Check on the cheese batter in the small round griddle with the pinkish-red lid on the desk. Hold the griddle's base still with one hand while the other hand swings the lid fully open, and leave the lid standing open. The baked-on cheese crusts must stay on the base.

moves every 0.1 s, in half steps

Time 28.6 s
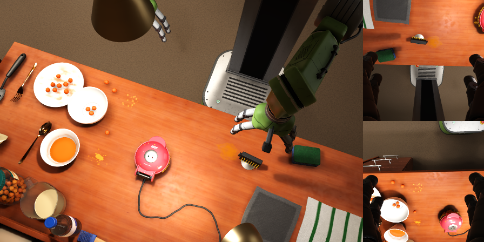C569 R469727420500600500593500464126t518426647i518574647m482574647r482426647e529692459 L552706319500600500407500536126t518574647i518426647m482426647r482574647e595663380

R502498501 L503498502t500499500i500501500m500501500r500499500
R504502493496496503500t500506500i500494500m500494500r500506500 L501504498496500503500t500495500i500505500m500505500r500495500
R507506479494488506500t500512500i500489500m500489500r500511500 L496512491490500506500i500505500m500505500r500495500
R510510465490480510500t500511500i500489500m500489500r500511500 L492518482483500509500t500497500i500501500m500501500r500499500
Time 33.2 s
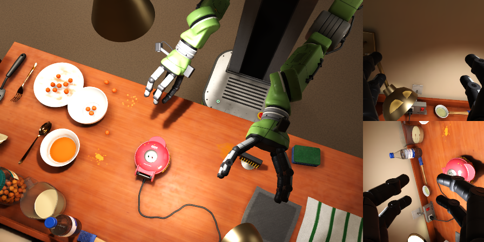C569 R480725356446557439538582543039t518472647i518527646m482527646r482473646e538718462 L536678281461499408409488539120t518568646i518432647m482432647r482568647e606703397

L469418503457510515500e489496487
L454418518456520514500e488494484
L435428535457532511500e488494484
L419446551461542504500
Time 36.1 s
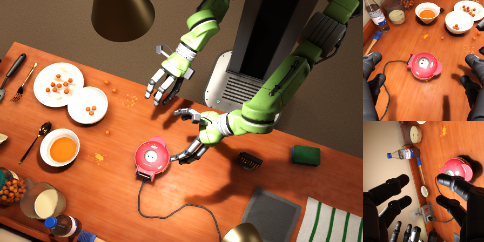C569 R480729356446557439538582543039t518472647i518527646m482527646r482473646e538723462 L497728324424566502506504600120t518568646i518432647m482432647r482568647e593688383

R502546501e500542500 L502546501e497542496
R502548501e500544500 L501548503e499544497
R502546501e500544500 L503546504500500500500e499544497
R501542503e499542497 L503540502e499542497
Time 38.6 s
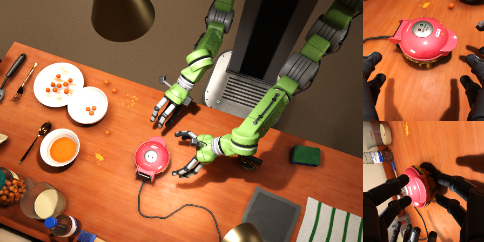C569 R480775356446557438538582543039t518472647i518527646m482527646r482473646e538769462 L497773324425566502506504600120t518568646i518432647m482432647r482568647e593734383

R498504499t500505500i500495500m500495500r500505500 L494514503
R493510496 L485530506
R488514493t500505500 L476542505
R484514491t500503499i500497499m500497499r500503499 L468548505
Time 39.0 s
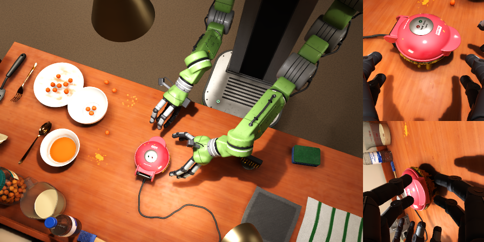C569 R478777355446557439538582543030t518477647i518523646m482523646r482477646e537769461 L494779325425566503506503600120t518568646i518432647m482432647r482568647e591735382

R485514490t500501500i500499500m500499500r500501500 L460548505
R486514488500498500500 L460544505500498500500t500498500i500502500m500502500r500498500
R487510486 L469536503t500496501i500504501m500504501r500496501
R488508484 L476524503t500499500i500502500m500502500r500498500
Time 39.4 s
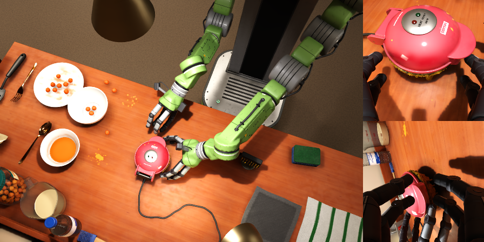C569 R474780352446557438538582543028t518478647i518522646m482522646r482478646e536770458 L485789325425566503506503600116t518566647i518434647m482434647r482566647e584733379

R489508483 L485514503t500498501i500503501m500503501r500497501
R490504481 L489510503t500499500i500501500m500501500r500499500
R493500484 L495506502i500503500m500503500r500497500
R495500488 L496504503m500502500r500498500
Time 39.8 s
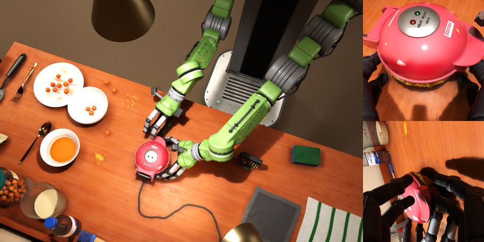C569 R472782348446557438538582543028t518478647i518522646m482522646r482478646e534769454 L482792325425566502506503600113t518565647i518436647m482436647r482565647e581731378

R499498490 Lt500498500m500502500r500497500
R498500492 Li500503500m500502500r500496501
R498500492 Li500503501
R498498492
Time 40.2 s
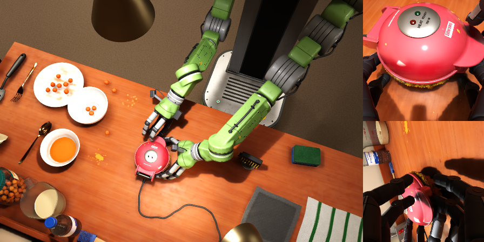C569 R471782346446557438538582543028t518478647i518522646m482522646r482478646e534769452 L482792325425566502506503600112t518564647i518436647m482439647r482564647e581731378

hold
hold
hold
R500494500502500501500
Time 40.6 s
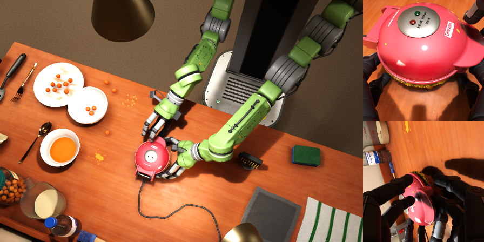C569 R471782345446558438538582543028t518478647i518522646m482523646r482478646e533769452 L482792325425566502506503600112t518564647i518436647m482439647r482564647e581731378

R500488500
R500484500501500498500m500498500
R501480498
R502474497501500498500m500496500
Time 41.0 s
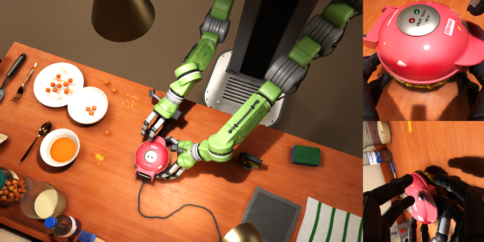C569 R471778345447559439538581545028t518478647i518522646m482525647r482478646e533768450 L482792325425566502506503600112t518564647i518436647m482439647r482564647e581731378

R500468496503500499500 Lt500498501i500504501m500501501r500495501
R500460491504500497500m500495499 Lm500501501
R501454487503500495500m500494499 Lt500498500m500501500
R497448480505500496500m500493498
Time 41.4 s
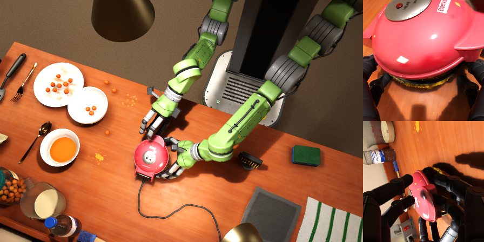C569 R470770343448562441540579547028t518478647i518522646m482524647r482478646e531765445 L482792325425566502505503600111t518563647i518436647m482440648r482563647e581731378

R495442472506500494500
R493440464506500494500
R491442458506500494500m500495499
R488448452506500494500 Li500506501
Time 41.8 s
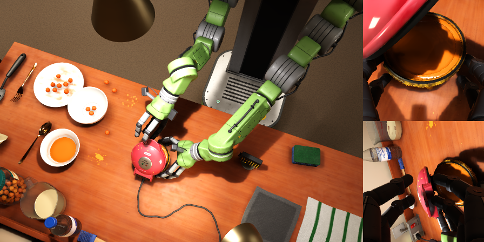C569 R468757336451566443543575551028t518478647i518522646m482518645r482478646e525758433 L482792325425566502506503600111t518563647i518436647m482441647r482563647e581731378

R483452447506500494500m500499500 Lt500498501m500501500
R480458445507500495500m500501501
R480462445507500495500m500503501 Lr500496501
R480468445505500496500m500503501 Lt500497500i500504500
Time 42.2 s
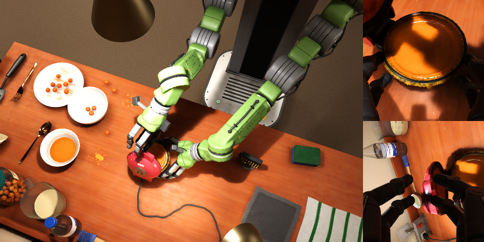C569 R464749323454572447546570555028t518478647i518522646m482519646r482478646e519746418 L482792325425566503506503600110t518564647i518438647m482441647r482563647e581731378

R478474444505500496500m500503501
R480482445505500496500m500503501
R483488449505500496500
R485494457502500497500m500501500
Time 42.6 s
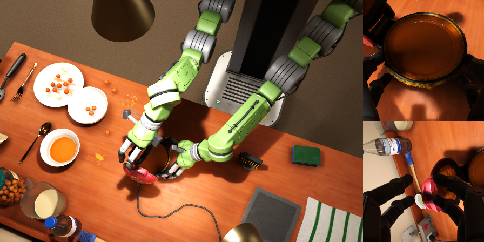C569 R459746311457575450549566557028t518478647i518522646m482522647r482478646e514735407 L482792325425566503506502600110t518564646i518438647m482441647r482563647e581731378

R490496469501500498500
R496498486
hold
hold
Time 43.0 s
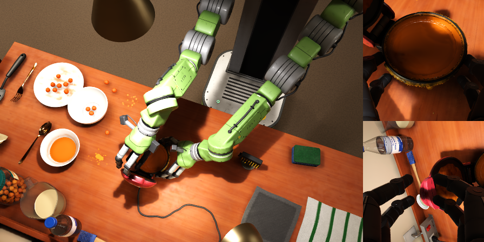C569 R458746308457576451549565558028t518478647i518522646m482522647r482478646e513731404 L482792325425566503506502600110t518564646i518438646m482441647r482563647e581731378

L503498502500500500500
hold
Li500504501r500498500
hold
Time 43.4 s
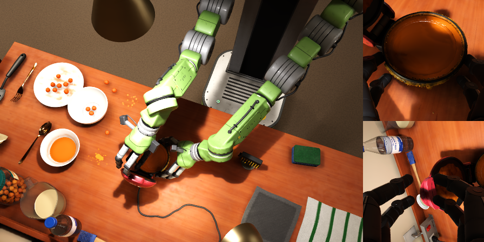C569 R458746308457576451549565558028t518478647i518522646m482522647r482478646e513731404 L482792325425566503506502600110t518564646i518438647m482441647r482562647e581730378

hold
Li500503501
R504498509 Lt500498500i500501500r500499500
R508498518t500497500i500503500m500503500r500497500 Lt500501500i500499500r500500501
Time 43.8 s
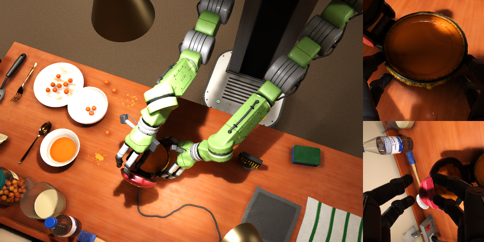C569 R458746310457576451549565558028t518478647i518522646m482522647r482478646e513731404 L482792325425566503506502600110t518564646i518438647m482441647r482562647e581731378

R510496528t500491500i500508500m500509500r500492500 L503496502m500499500r500501500
R512496536t500486500i500514500m500514500r500486500 L507494504t500502500i500498500m500498500r500502500
R511496550t500484500i500517500m500517500r500483500 L514486503t500502500i500497500m500497500r500503500
R507492561t500484500i500517500m500517500r500483500 L525478505t500503500i500496500m500495500r500504500
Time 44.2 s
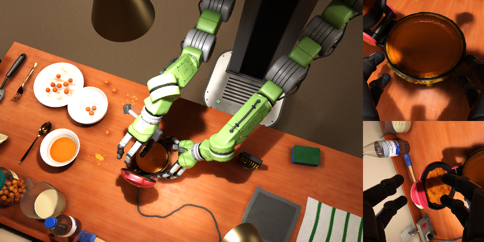C569 R460745319457576450549566557059t518462647i518537647m482537647r482463647e515736410 L483791325425566503506502600116t518567646i518435647m482439648r482565647e582732378

R501488564 L541464509t500507500i500491500m500489500r500509500
R496488564 L557450513t500507500i500491500m500488499r500508500
R493486562 L564442520r500506500
R487486561 L563444526
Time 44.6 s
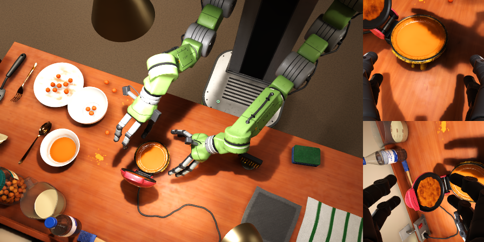C569 R459743332457575450549566557075t518454647i518545646m482546647r482455646e515741418 L495780329425566502505503600126t518575646i518426646m482427647r482574647e592737385

R482486561 L560444531t501500501
R480486557 L557448534
R481486547 L546456532
R485488535 L536466527
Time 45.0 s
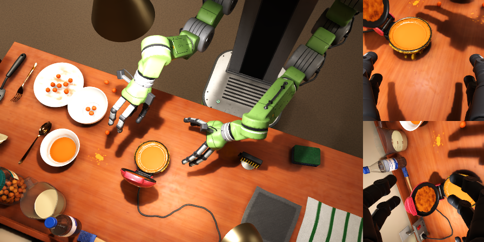C569 R454740344457575450549566557075t518454647i518546646m482546647r482455646e513742424 L506770335425566502505503600126t519574647i518426647m482427647r482574647e601739393

R492492518 L520482513
R498496508 L507494504
hold
hold
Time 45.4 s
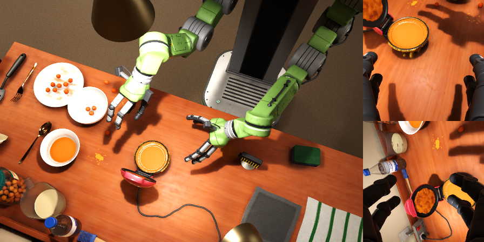C569 R453740345457576451549565558075t518454647i518546646m482546647r482454646e513742425 L508769336425566503506502600126t519574647i518426647m482427647r482574647e603739394

hold
hold
hold
R504498500
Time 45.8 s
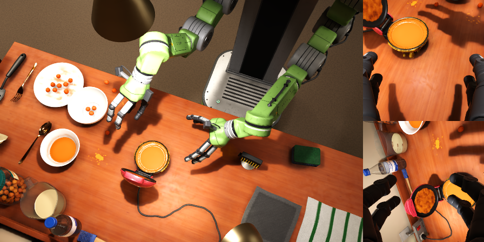C569 R453740345457576451549565558075t518454647i518546646m482546647r482454646e513742425 L508769336425566503506502600126t519574647i518426647m482427647r482574647e603739394

L502498501
hold
hold
hold
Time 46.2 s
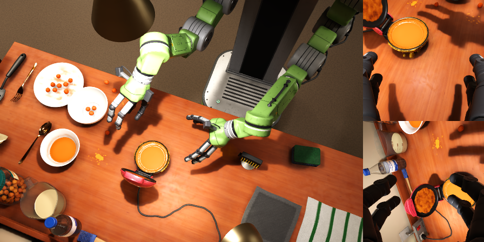C569 R454740345457576451549565558075t518454647i518546646m482546647r482454646e513742425 L507769336425566503506502600126t519574647i518426647m482427647r482574647e603739394

hold
hold
hold
hold
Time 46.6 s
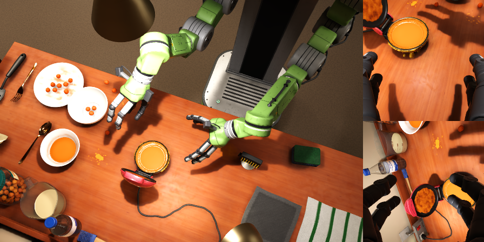C569 R454740345457576451549565558075t518454647i518546646m482546647r482454646e513742425 L507769336425566503506502600126t519574647i518426647m482427647r482574647e603739394

hold
hold
hold
hold
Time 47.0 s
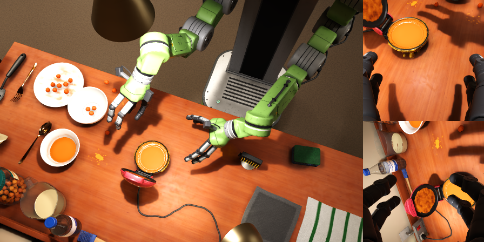C569 R454740345457576451549565558075t518454647i518546646m482546647r482454646e513742425 L507769336425566503506502600126t519574647i518426647m482427647r482574647e603739394

hold
hold
hold
hold
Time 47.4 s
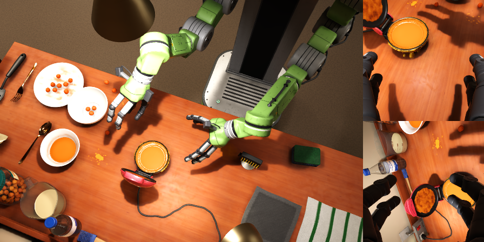C569 R454740345457576451549565558075t518454647i518546646m482546647r482454646e513742425 L507769336425566503506502600126t519574647i518426647m482427647r482574647e603739394

done
